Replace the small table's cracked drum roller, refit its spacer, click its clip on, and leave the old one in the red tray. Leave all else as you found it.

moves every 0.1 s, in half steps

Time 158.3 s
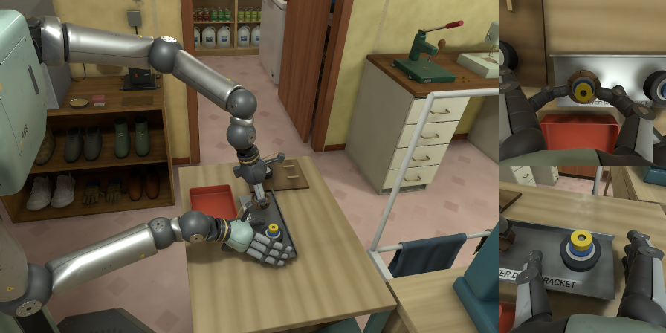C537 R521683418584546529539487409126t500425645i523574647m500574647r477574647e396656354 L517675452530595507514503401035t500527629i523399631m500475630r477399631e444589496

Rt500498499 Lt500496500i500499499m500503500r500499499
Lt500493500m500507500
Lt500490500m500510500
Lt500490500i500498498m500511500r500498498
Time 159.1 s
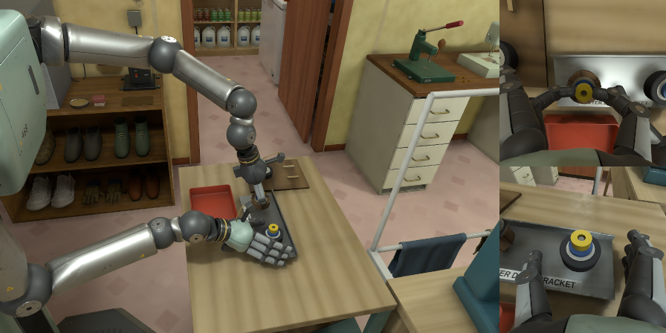C537 R521683418584546529539487409126t500425645i523574647m500574647r477574647e396656354 L517675452530595507514503401019t500521628i523402633m500485630r477402633e444589496

Lt500481487i500505504m500529477r500505504
Lt500479488i500505504m500531478r500505504
Li500506504r500506504
Lm500531477
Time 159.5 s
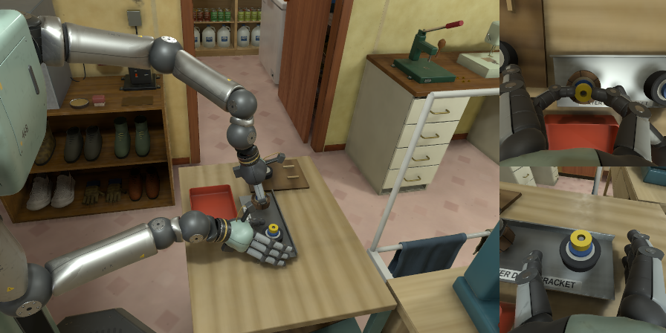C537 R521683418584546529539487409126t500424645i523574647m500574647r477574647e396656354 L517675452530595507514503401018t500520628i523407637m500484630r477407637e444589496

Li500504503r500504503
L498494499i500505503r500505503
L498490499
L500486500i500502501m500532475r500502501
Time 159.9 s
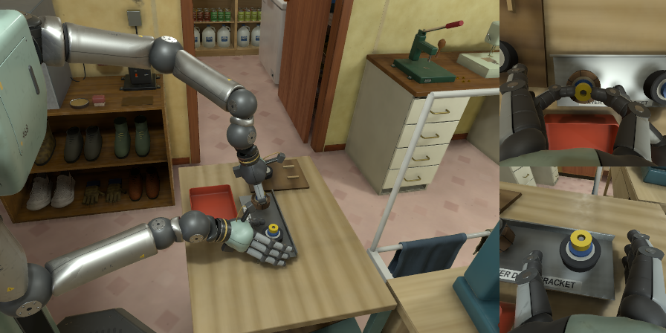C537 R521683418584546529539487409126t500424645i523574647m500574647r477574647e396656354 L517675452530595508514503401017t500519628i523414642m500484631r477414642e444588496

Rt500498500 L500480500i500502501r500502501
L497478501t500481488i500503501r500503501
Rt500498499 L497486501
L500484500i500503502r500503502
